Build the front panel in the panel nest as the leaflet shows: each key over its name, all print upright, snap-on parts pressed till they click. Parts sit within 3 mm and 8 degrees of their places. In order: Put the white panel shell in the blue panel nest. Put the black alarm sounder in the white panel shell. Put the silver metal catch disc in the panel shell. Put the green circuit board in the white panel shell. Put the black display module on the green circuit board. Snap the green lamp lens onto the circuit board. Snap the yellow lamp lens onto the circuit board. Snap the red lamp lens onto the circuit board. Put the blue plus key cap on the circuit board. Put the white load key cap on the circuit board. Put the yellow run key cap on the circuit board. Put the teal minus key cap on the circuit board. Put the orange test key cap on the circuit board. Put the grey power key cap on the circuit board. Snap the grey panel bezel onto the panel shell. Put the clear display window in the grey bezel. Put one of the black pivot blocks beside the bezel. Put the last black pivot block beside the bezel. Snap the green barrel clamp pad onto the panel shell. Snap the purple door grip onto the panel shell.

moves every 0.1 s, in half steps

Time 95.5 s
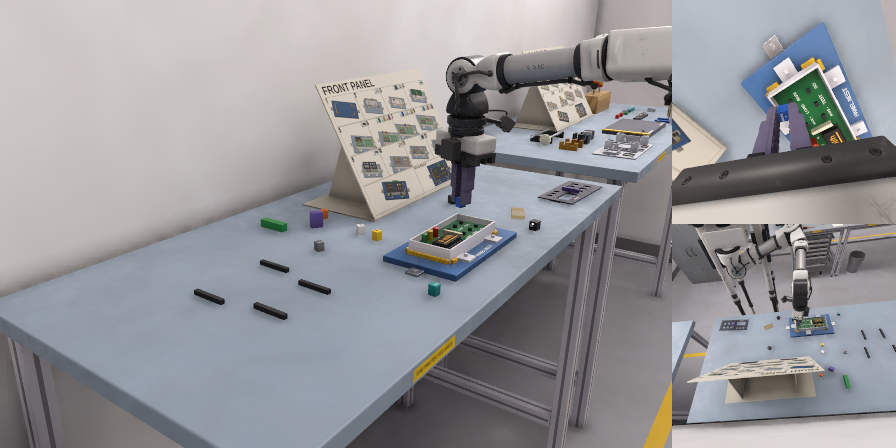C520 R556587520499600500561501421012e628515467

R453508425498432500500
R470510454498456502500
R487508478498480502500
R495504493500494500500
hold
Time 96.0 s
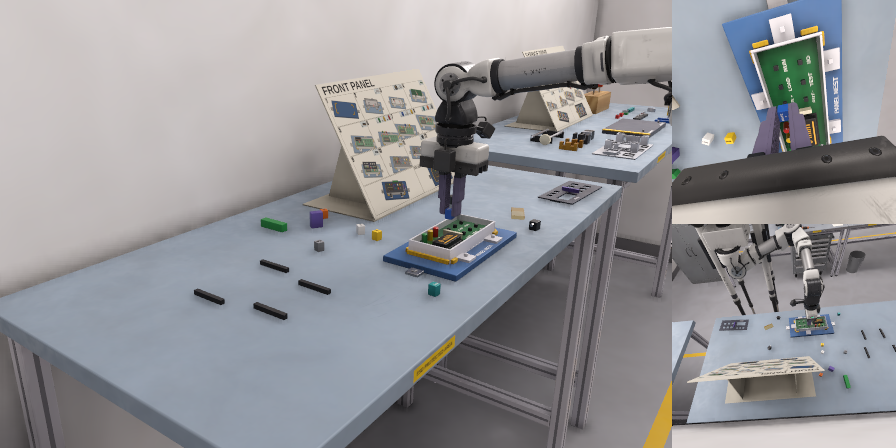C520 R550588511499600500580501440012e629515467

R500500502500500500500
hold
hold
R501510496
R499520494
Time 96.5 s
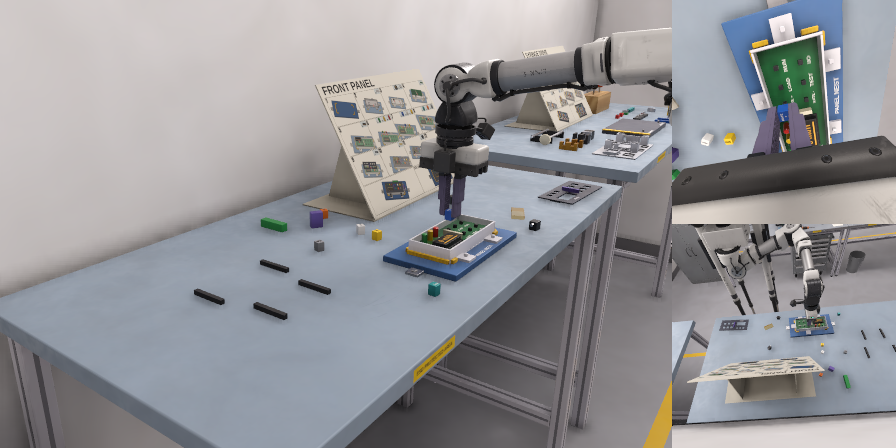C520 R550590510499600499580500440012e629515466

R499520496
R498512500
R500508500
R500508500
R500510500
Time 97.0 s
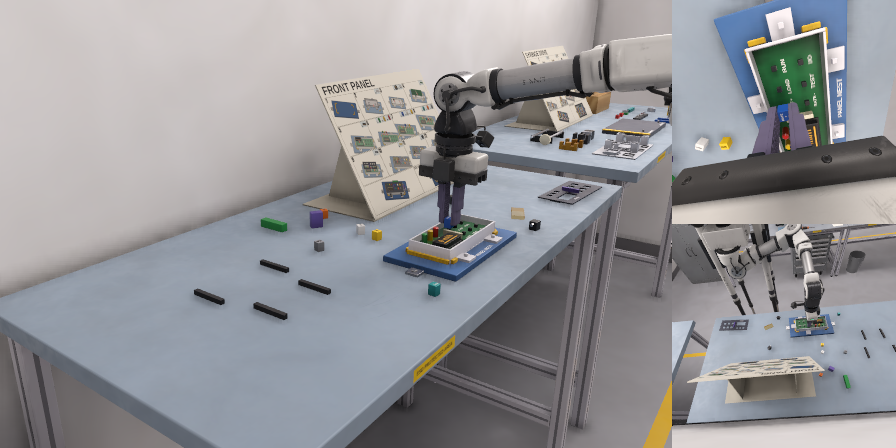C520 R550593510499600499580501440012e628517466

R500510500
hold
hold
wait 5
R502504498
R502508498
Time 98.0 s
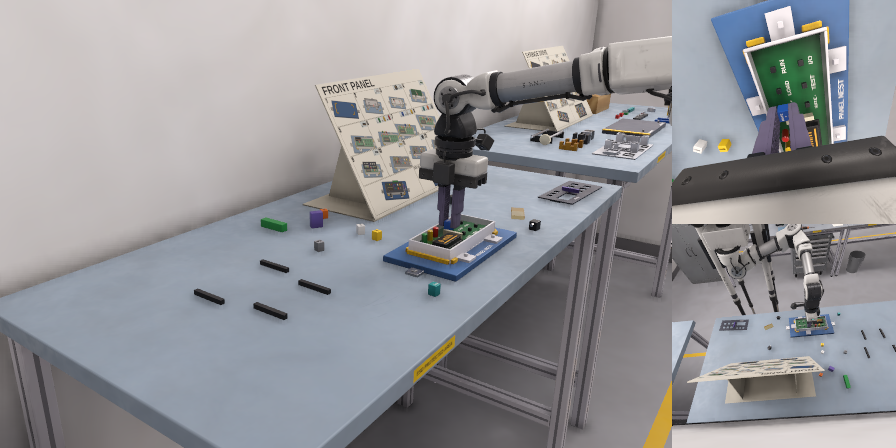C520 R550594510499600499580501440012e628518466

R500510500
R500512500
hold
hold
R500506500
R500504500
R500502500
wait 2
R500498500
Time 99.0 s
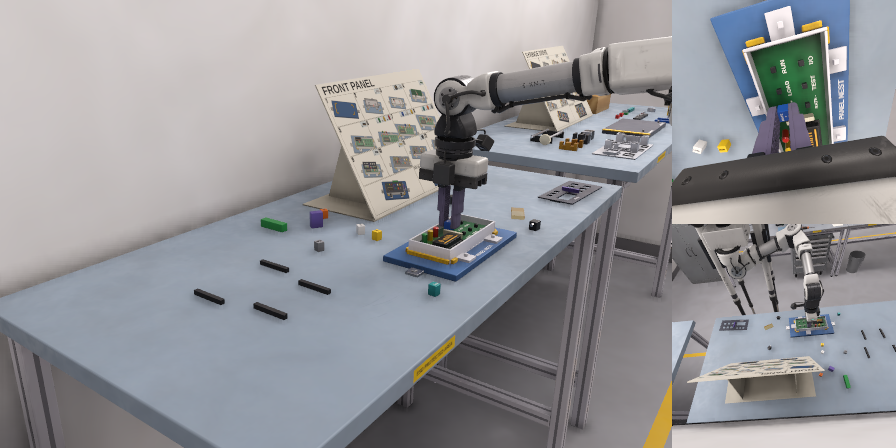C520 R550594510499600499580501440012e628518466

R500496500
hold
hold
hold
R500502500
R500506500
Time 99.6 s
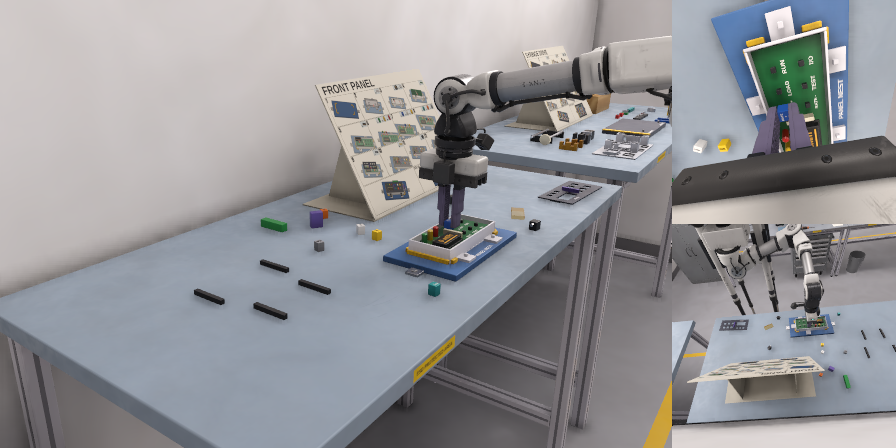C520 R550594510499600499580501440012e628518466

hold
hold
hold
R500502500502500500510
R500502500502500500507
hold
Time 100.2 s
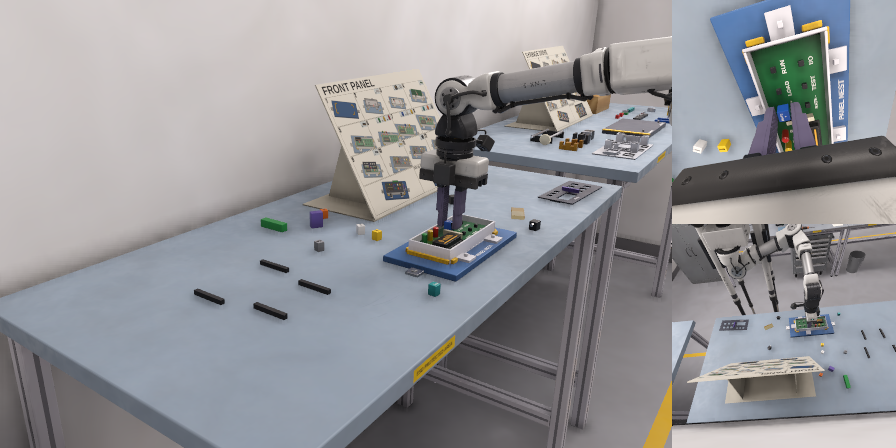C520 R550594510498600499580501440022e628518466

R500502500500500498500
hold
hold
hold
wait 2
R500484500
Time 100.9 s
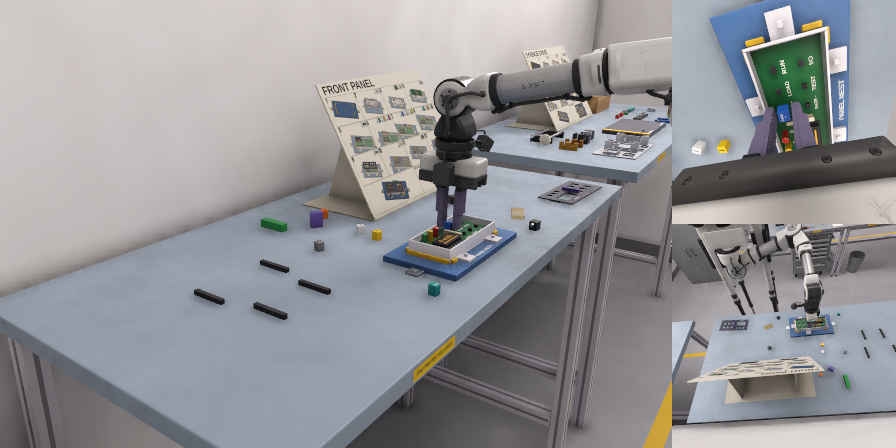C520 R550594510499600499580500440019e628518466

R498470500500498500500
R485466506500490500500
R464476513500476500516
R428486529500454498500
R396496539500432498500e409514565
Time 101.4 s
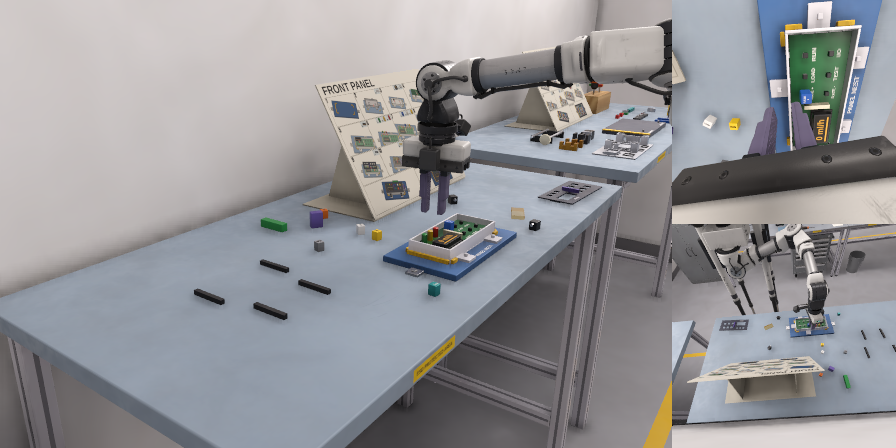C520 R540588514499600500592501460019e622516471

R372502550500416498500e392524587
R366506551498412498500e392530603
R383512545498422498500
R409520537498438500500
R445524521500462502500
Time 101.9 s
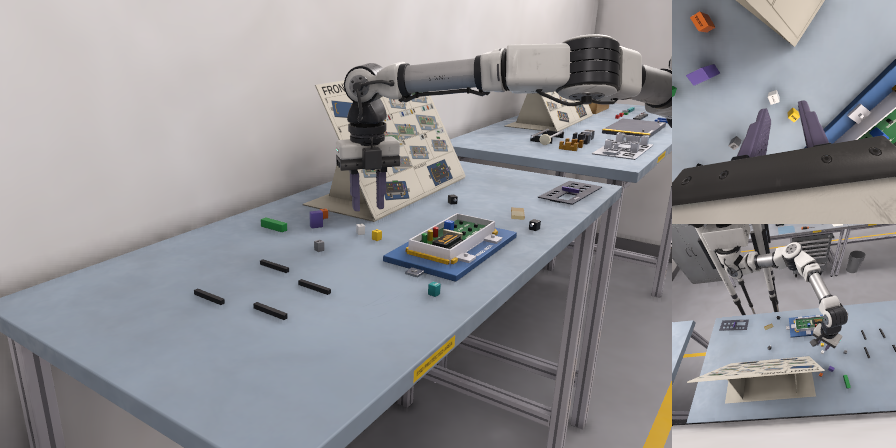C520 R512590525501600500597499524035e598523494

R472524511500482502500
R490516501
hold
hold
hold
R500514498500498500500
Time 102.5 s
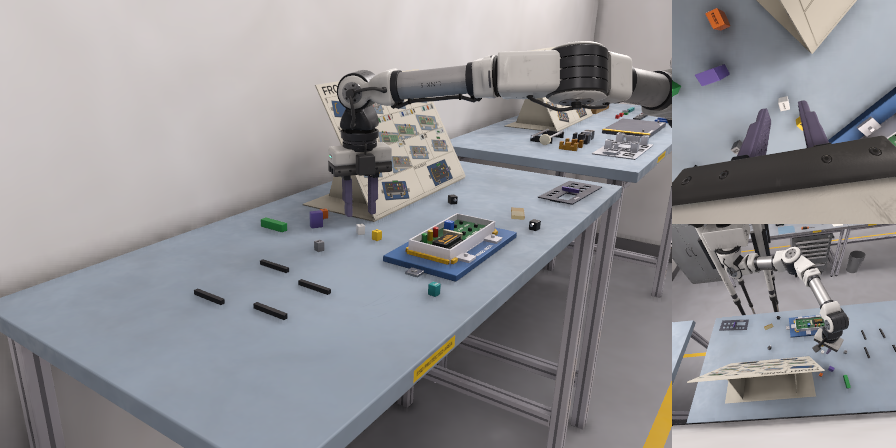C520 R510592526500600500596500528035e596526497

R501528496
R502534496
R502528498
R500522500
R500516500
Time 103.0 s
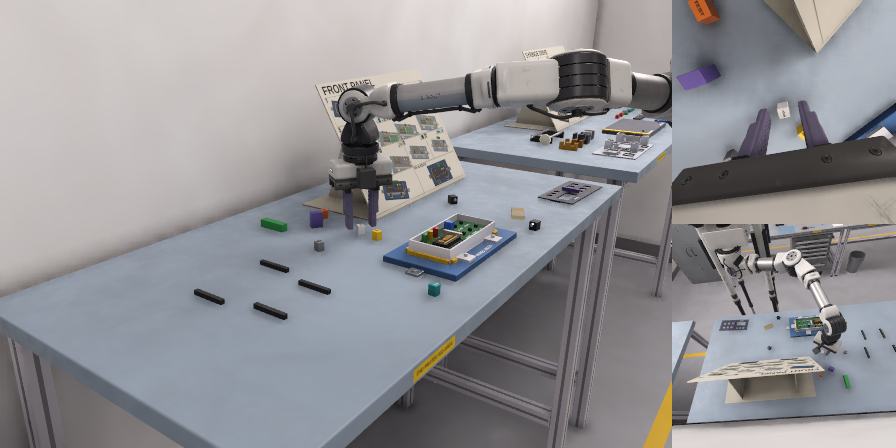C520 R510599525500600500596500529035e595529497

hold
hold
hold
R500500500500500500464
hold
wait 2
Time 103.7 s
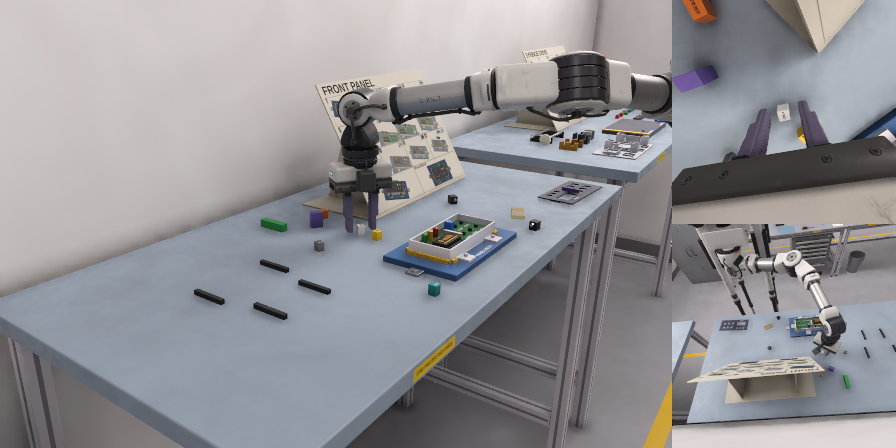C520 R510600525500600500596500529033e595529497

hold
hold
hold
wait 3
R500480500
R500458500500502500500
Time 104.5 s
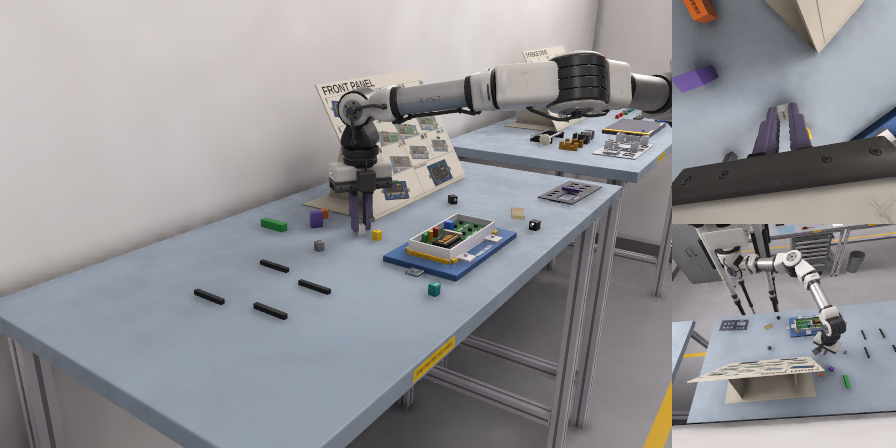C520 R510599525500600500596500529012e595529497

R504442499500512500500
R510442497500528500500
R521452495500556500500
R529464492502580500500
R538480491502598500500
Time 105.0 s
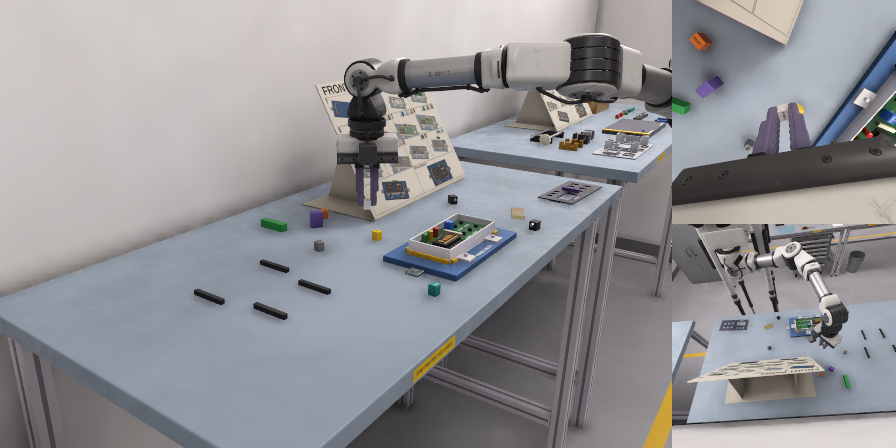C520 R514586524500600500600500493012e599522493

R540490489502608500500
R541498491502612500500
R541500491504612501500
R543500492504612501500
R542498489502614500500
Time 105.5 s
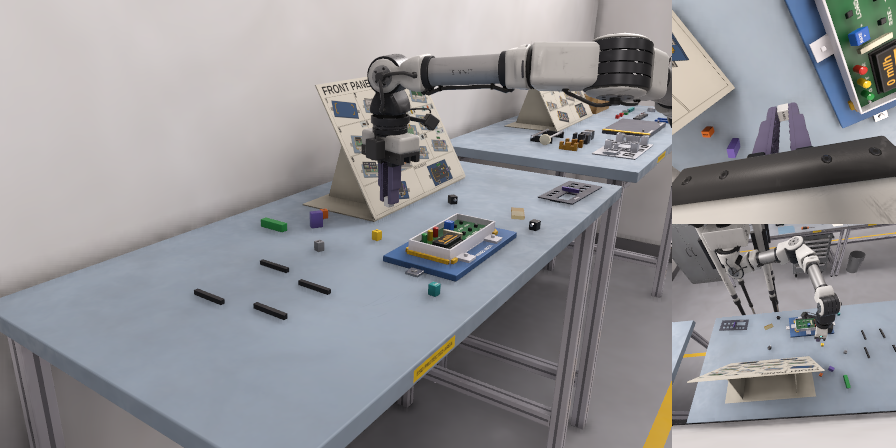C520 R523585522500600500559500419012e606522483

R541498491502614500500
R541500491502612500500
R542500489502612500500
R544500490500612500500
R542498489500614500500
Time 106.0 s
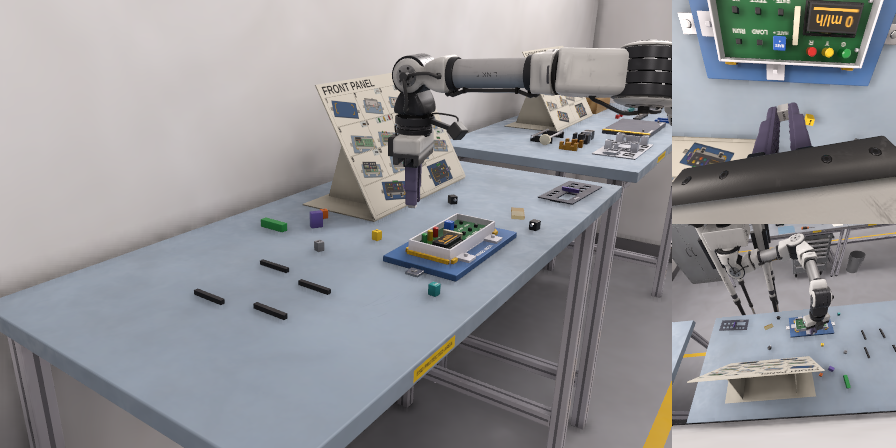C520 R535585519501600499455500410012e614524475

R541498491502614500500
R541498491502612500500
R542500489502612500500
R542500489500612500500
R541500491500612500500
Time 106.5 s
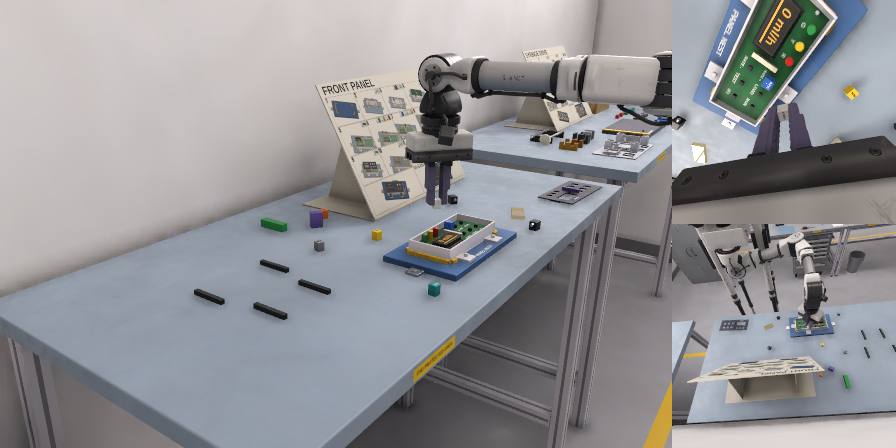C520 R546585517500600499401500488012e622527467

R539502493500606502500
R535504492500596500500
R527508493500570500500
R517510496500546500500
R506508499500522500500
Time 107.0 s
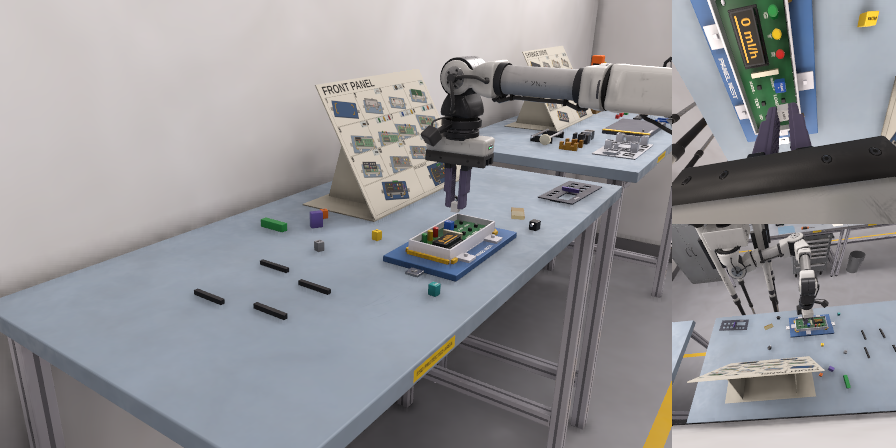C520 R553587515499600499416500554012e628530463

hold
R500500500
hold
R500502500
R500514500500502500500
R500524500500504500500
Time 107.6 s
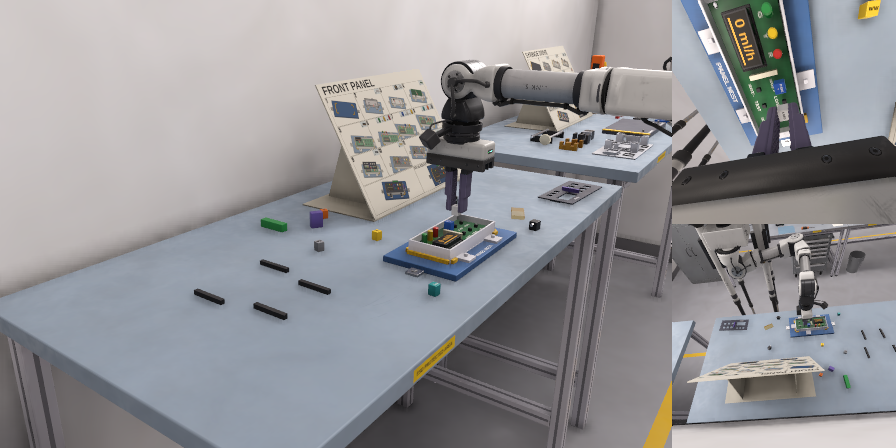C520 R554589515499600499420500560012e628531463

R500524502
R500516502
R500512500
R500512500
R500510500
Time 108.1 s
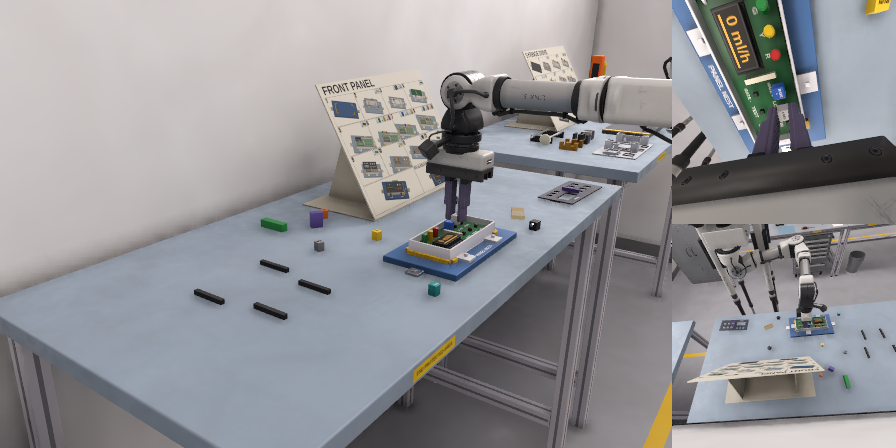C520 R554593515499600499421500561012e628533462

R500510500
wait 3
R500504500
R500508500
R500510500
R500512500
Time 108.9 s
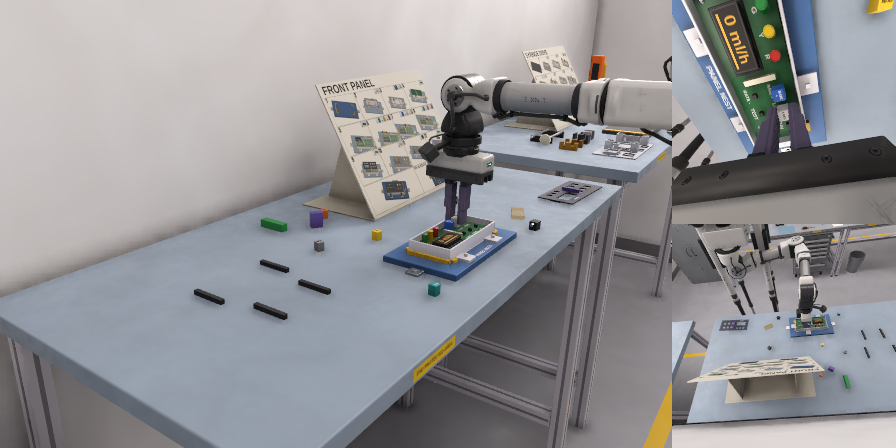C520 R554594515499600499421500561012e628534462

hold
hold
R502506500
R502504500
hold
hold
R500502500500500498510
R500502500500500498507
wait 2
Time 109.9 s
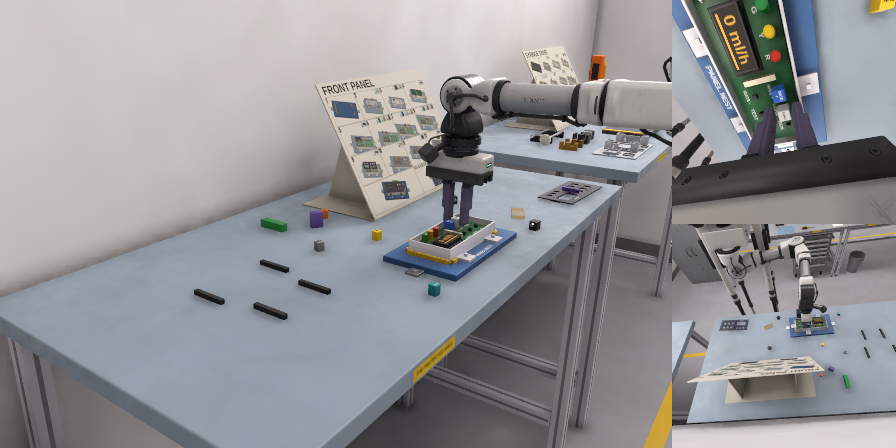C520 R554594515499600499421500561022e628534462

R500502502
hold
hold
hold
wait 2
R500484500
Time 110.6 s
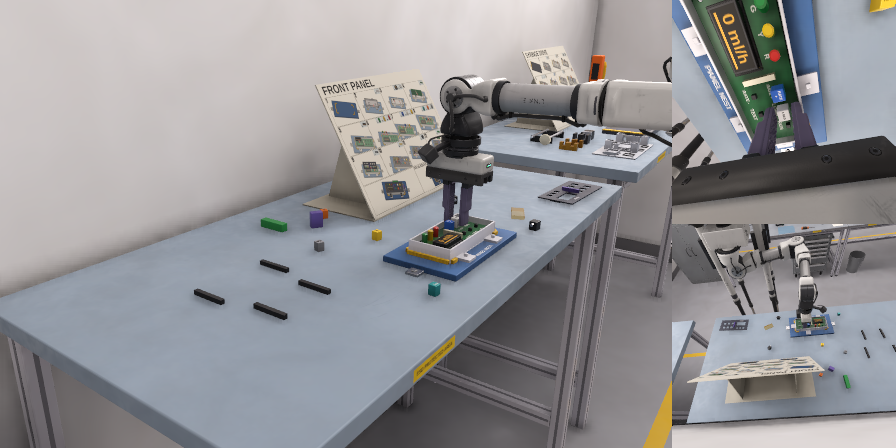C520 R554595515500600499421500561019e628534462

R498470500
R488466498500488500500
R476476501500472500516
R453486504500446500500
R431496505500422500500
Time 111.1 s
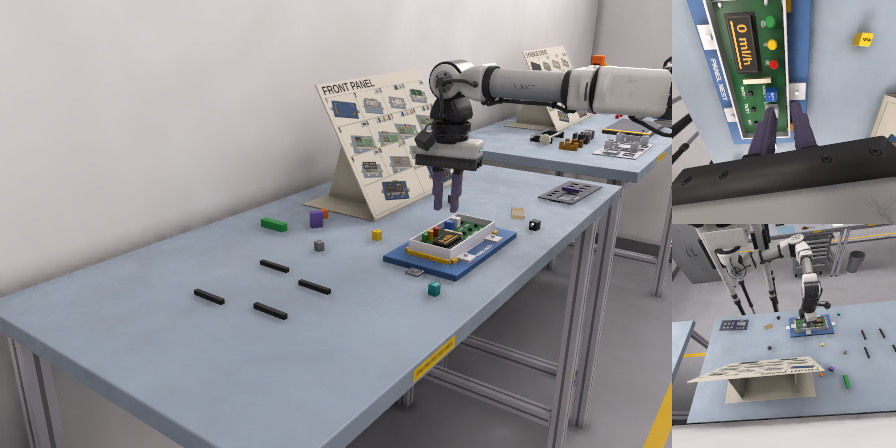C520 R547588516500600499407500538019e625530465

R415502505500404498500
R406504506500396498500
R404502506500392500500
R408504506500394500500
R421510504498410500500
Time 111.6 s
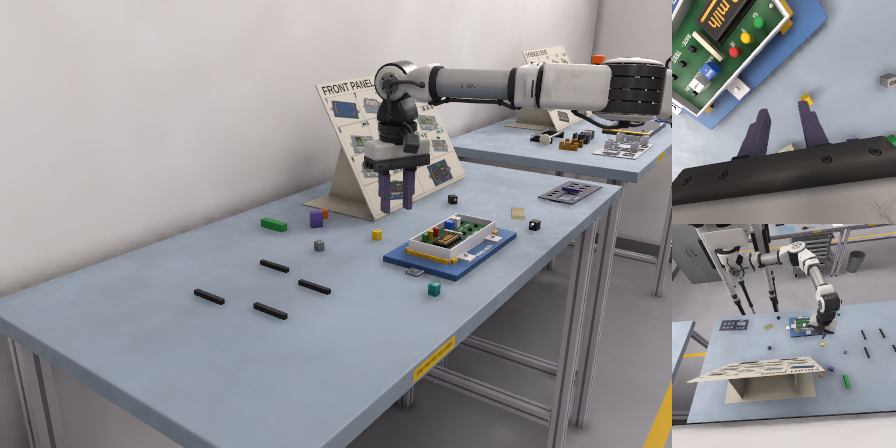C520 R524588517501600500413501450035e608530478

R437518504498430500500
R461524503500458502500
R482524502500480502500
R496514499500494502500
hold
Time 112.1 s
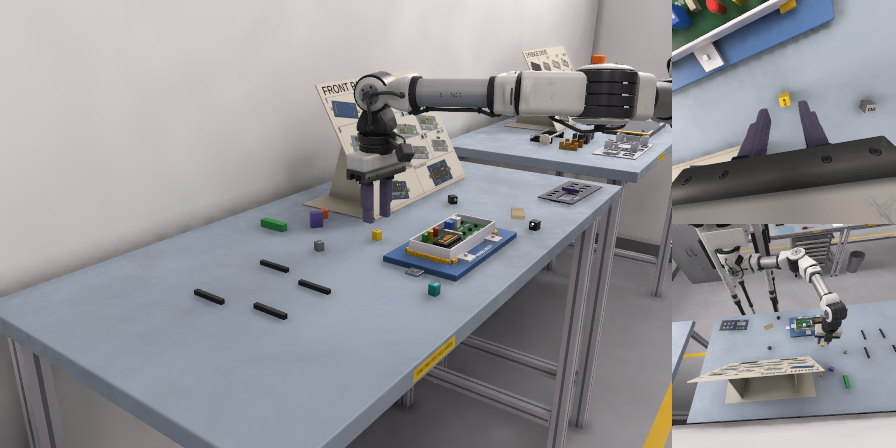C520 R517593518500600500430500429035e602532485

hold
R500500500
R500502500
R500514498500498500500
R501526496500496500500
R501532496
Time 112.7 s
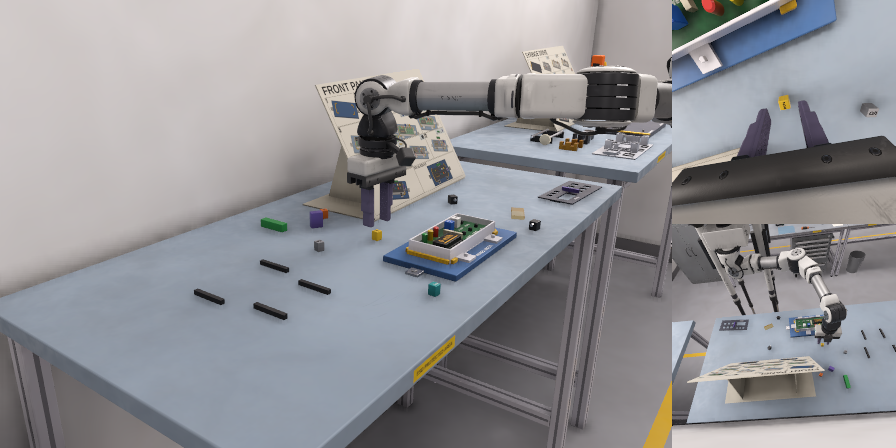C520 R517594517500600500430500429035e602533485

R500530500
R500522500
R500514500
R500506500
hold
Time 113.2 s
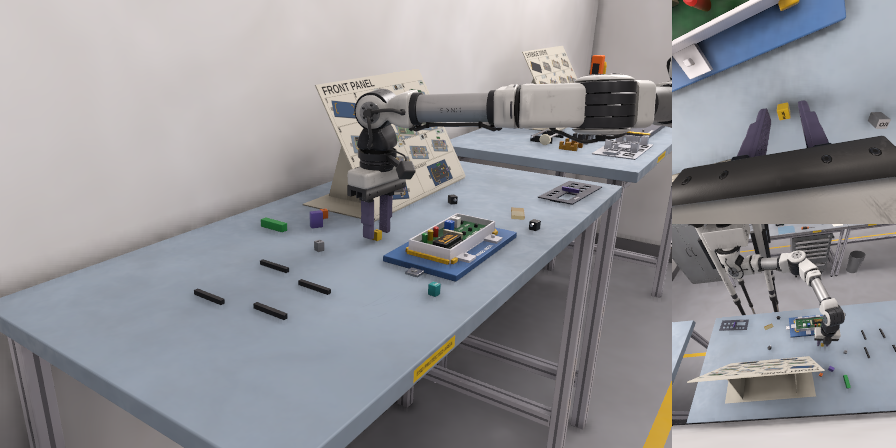C520 R517600517500600500431500428035e602536485

hold
R500500500500500500464
hold
hold
hold
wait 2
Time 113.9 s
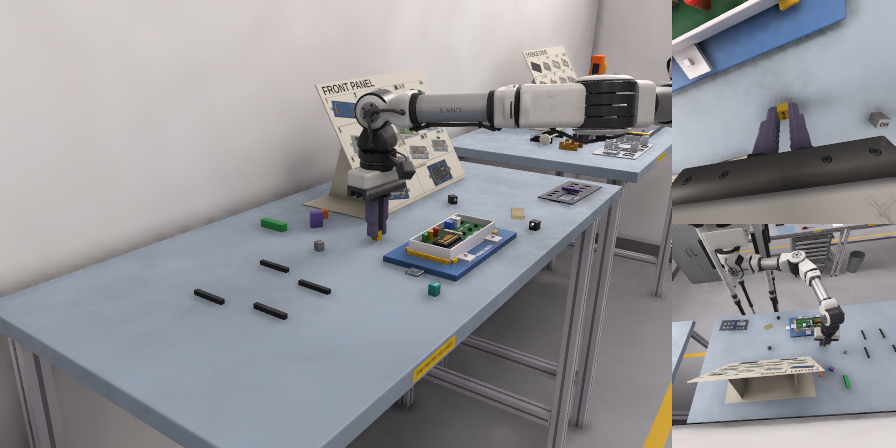C520 R517600517500600500431500428013e602536485

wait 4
R500480500
R502458500500498500500
R510442499500488500500
R524442501500472500500e516474484
R546452502500444500500
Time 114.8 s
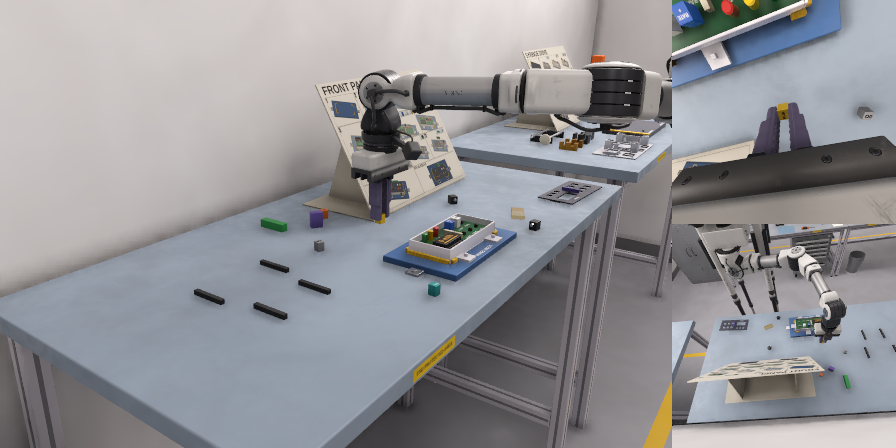C520 R520590517500600500437500422012e604531483

R566464505498420500500
R582480507498400498500
R591492510500392498500
R596498508500388498500
R594500506500388500500
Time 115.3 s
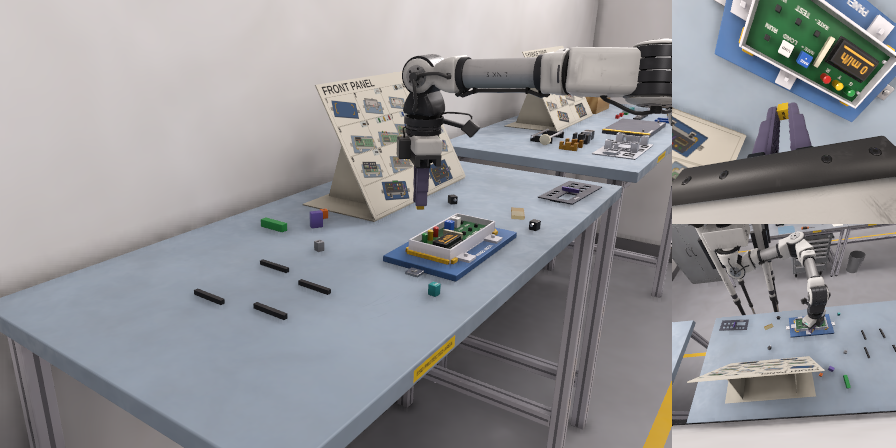C520 R540586519499600500517500401012e618522472

R588502507500392500500
R580506506500402498500
R560510506500428498500
R538510503500454498500
R518508502500478498500
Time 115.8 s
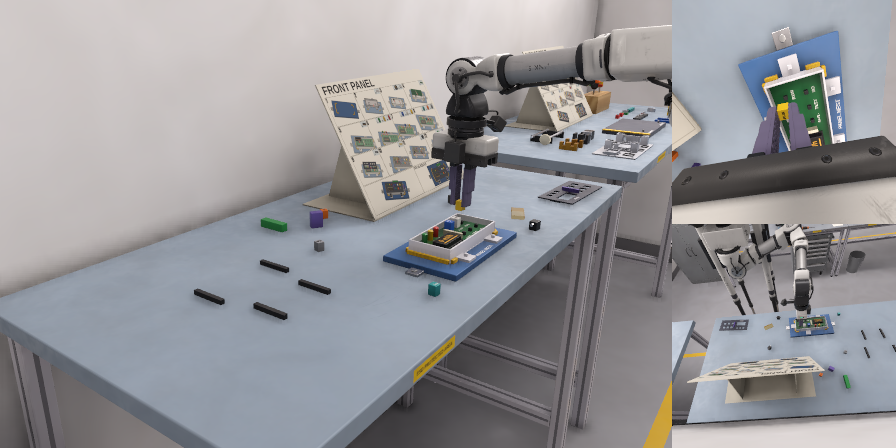C520 R557587520499600499578500437012e630515466

hold
hold
hold
R498512500
R498524500
